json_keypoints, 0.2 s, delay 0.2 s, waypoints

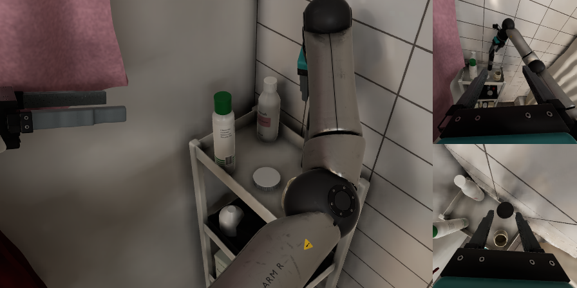R 587 -382 210, 40 -11 -91, -24 -97 1, 50. L 305 -82 395, 51 -81 -29, -74 -59 33, 80. Camera -66 -278 697, 72 12 -69, 12 -99 -4
{"right": {"points": [538.4, -369.1, 319.4, 595.1, -348.7, 210.0, 578.2, -416.2, 210.8]}, "left": {"points": [244.2, 15.4, 429.7, 268.5, -111.0, 411.4, 342.4, -52.5, 378.2]}}

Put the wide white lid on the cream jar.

{"right": {"points": [528.0, -362.8, 310.1, 573.2, -323.8, 195.8, 562.2, -417.8, 198.6]}, "left": {"points": [244.4, 15.4, 430.5, 268.7, -111.0, 412.2, 342.6, -52.4, 379.0]}}
